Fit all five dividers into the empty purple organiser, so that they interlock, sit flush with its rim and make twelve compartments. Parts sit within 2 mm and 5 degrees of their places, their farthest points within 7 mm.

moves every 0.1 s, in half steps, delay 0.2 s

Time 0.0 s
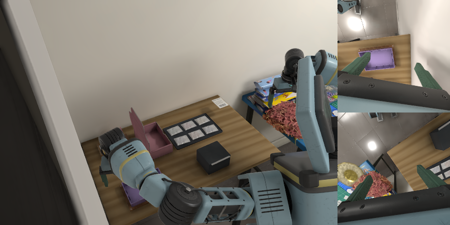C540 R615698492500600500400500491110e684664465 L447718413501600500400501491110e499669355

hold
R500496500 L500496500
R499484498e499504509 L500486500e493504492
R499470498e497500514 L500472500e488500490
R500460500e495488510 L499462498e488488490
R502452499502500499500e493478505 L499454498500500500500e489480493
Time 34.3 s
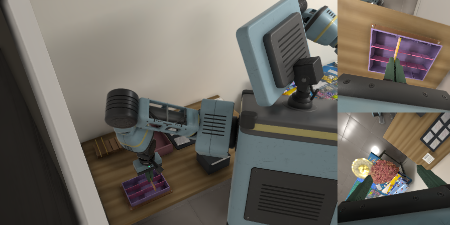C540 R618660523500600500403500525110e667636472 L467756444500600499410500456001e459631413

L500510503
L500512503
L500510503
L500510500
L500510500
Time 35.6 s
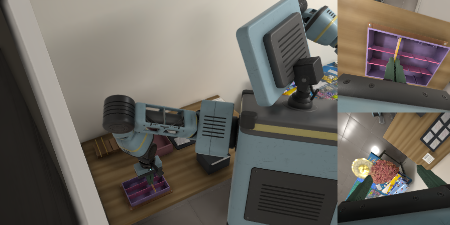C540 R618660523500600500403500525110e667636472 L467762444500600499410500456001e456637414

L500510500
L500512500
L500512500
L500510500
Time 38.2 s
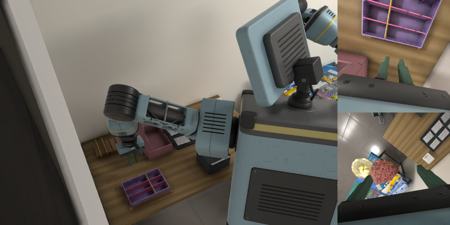C540 R618659522500600500403500525110e667636472 L446749465500600499410500456022e459631419

L422500578
L420502579
L419502578
L419502578
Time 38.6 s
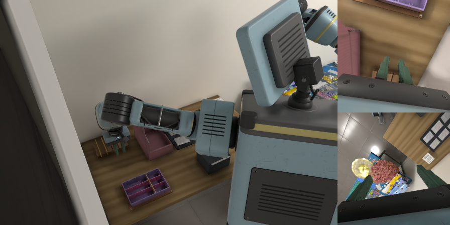C540 R618659523500600500403500525110e667636472 L427749484501600499410501457022e451645430

L421502576
L428508570
L439514558
L462518536
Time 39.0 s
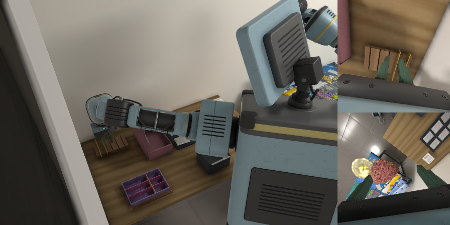C540 R618660523500600500403500525110e667636472 L411750501502600499410501457022e449661444

L483520514
L493512504
hold
hold
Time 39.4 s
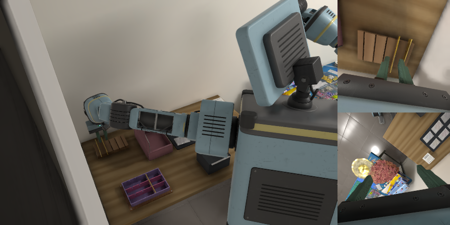C540 R618660523500600500403500525110e667636472 L406753506501600499410501457022e450669451

hold
L499514498
L499528498
L498538501501500502500
L498540501
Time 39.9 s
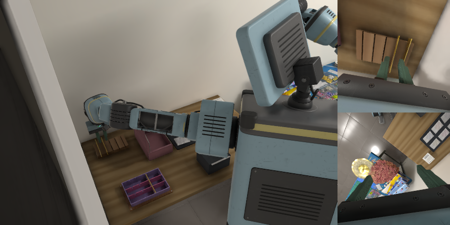C540 R618660523500600500403500525110e667636472 L405755506501600500410501457022e450670452

L498532501
L500520500
L500508500
hold
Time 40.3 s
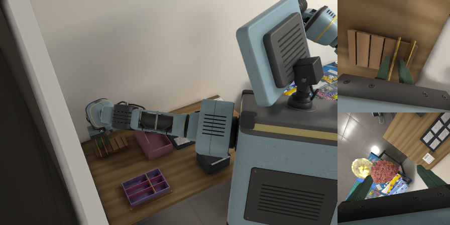C540 R618660523500600500403500525110e667636472 L405762506500600500410500457022e451673454

hold
L500500500500500500478
hold
hold
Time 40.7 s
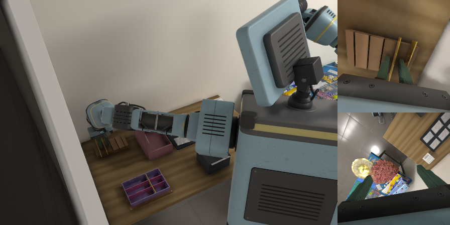C540 R618660523500600500403500525110e667636472 L405763506500600500410500457022e451674454

hold
hold
hold
L500484500
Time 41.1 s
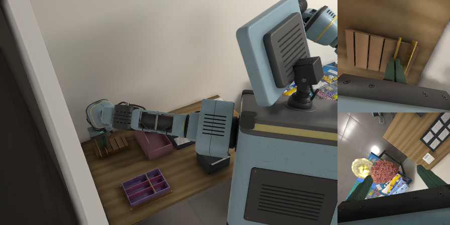C540 R618660523500600500403500525110e667636472 L405763506500600500410500457001e451674454

L503466497
L516446478
L532436457
L546448437
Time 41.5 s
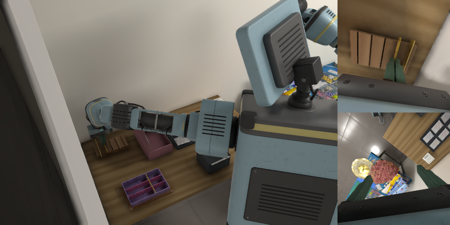C540 R618660523500600500403501525110e667636472 L406759505500600500410500457001e451671452

L561472421e501420422
L567490413
L569498414500498497500
L567502413
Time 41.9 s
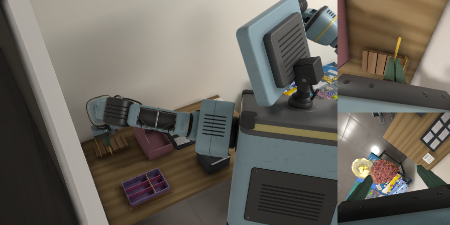C540 R618659522500600500403500525110e666636472 L417749491499600500410500457001e450653437

L567500413
L567500413
L569500414
L567500416
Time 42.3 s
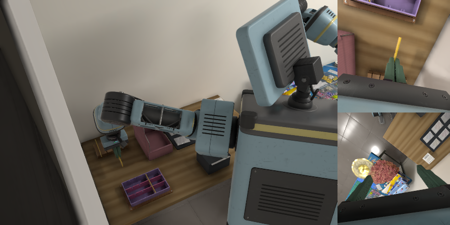C540 R618660523500600500403501525110e666636472 L431749472500600500410500456001e454640424

L567502416
L567506416
L564510418
L552520431
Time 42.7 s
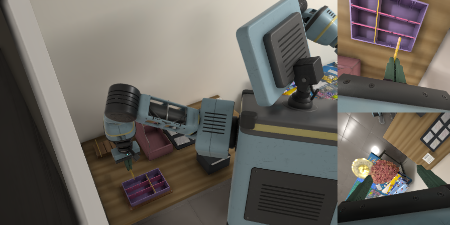C540 R618660523500600500403500525110e666636472 L446749453500600500410500456001e460629417

L539530448
L523530472
L511522491
hold
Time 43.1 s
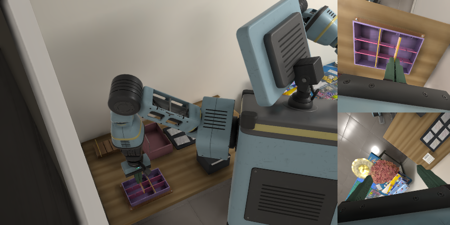C540 R618660523500600500403500525110e667636472 L456754439500600500410500456001e462624420

L500504500
hold
hold
hold
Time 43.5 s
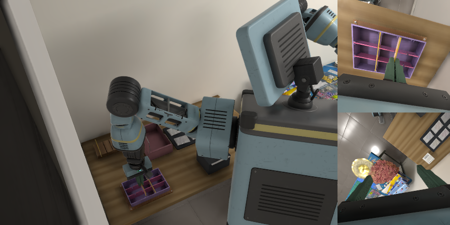C540 R618659522500600500403500525110e666636472 L457756439500600500410500456001e461626421

L498504501
L497508503
L497510503
L498510504
L500512503
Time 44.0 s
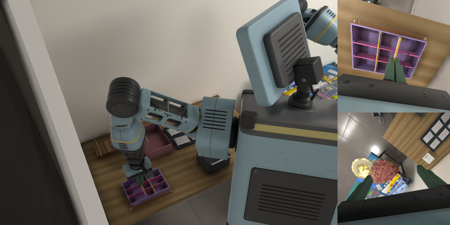C540 R618660523500600500403500525110e667636472 L457757439500600500410500456001e460627421

L500512500
L500510500
L500510500
L500512500
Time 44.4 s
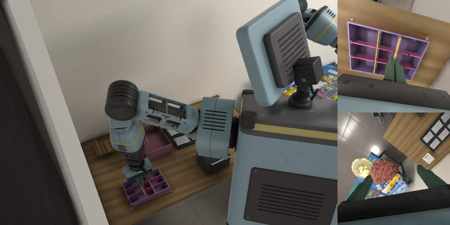C540 R618660523500600500403500525110e667636472 L457760440500600500410500456001e458630421

L500512500
L500512500
L500510500
L500510500
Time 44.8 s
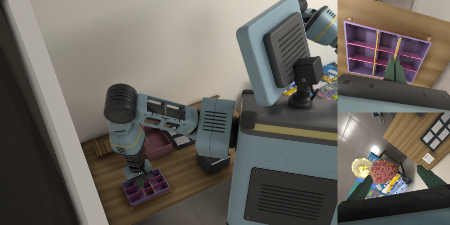C540 R618660523500600500403500525110e667636472 L457762440500600500410500456001e457632420

L500512500
L500512500
L500510500
L500510500
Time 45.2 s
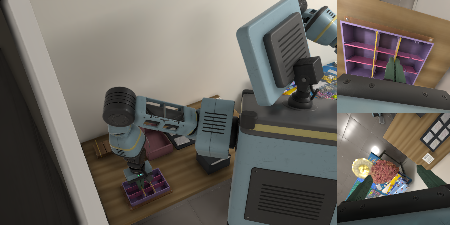C540 R618660523500600500403500525110e667636472 L457765440500600500410500456001e456635419

L500512500
L500500500
hold
hold
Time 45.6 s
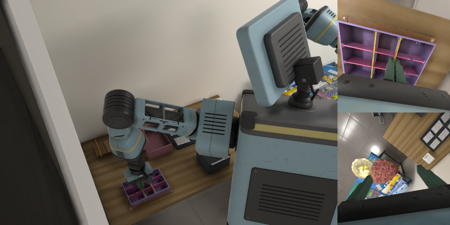C540 R618659522500600500403500525110e666636472 L457766440500600500410500456001e455636419

hold
hold
hold
L500500500500500500521
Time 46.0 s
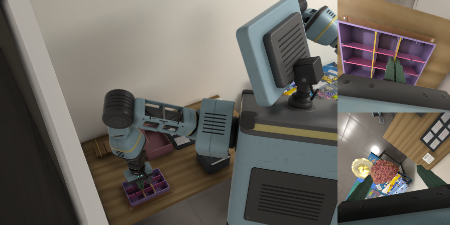C540 R618660523500600500403500525110e667636472 L457766440500600500410500456001e456636419

hold
hold
hold
L498496501
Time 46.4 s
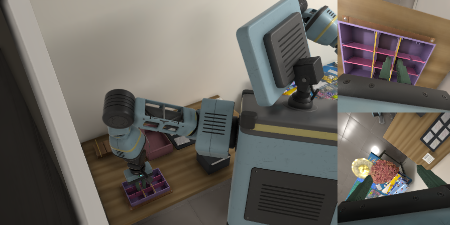C540 R618660523500600500403500525110e667636472 L457765440500600500410500456022e456636419

L500482500
L498464501
L489452509e525450520
L480444520498500501500e527454495
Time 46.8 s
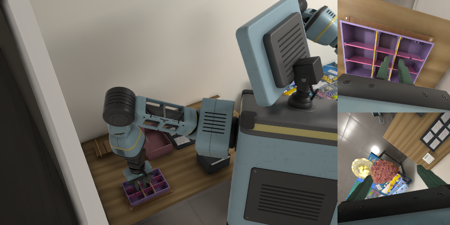C540 R618659522500600500403501525110e666636472 L456762440500600500410500456022e458632421

L469446532
L452458552
L435472569
L428486578
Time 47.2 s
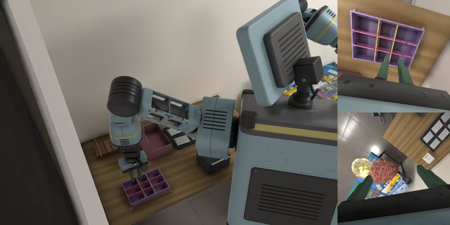C540 R618659523500600500403500525110e666636472 L451751445499600499410499456022e462625419

L425496581
L425500581
L426500580
L425500578
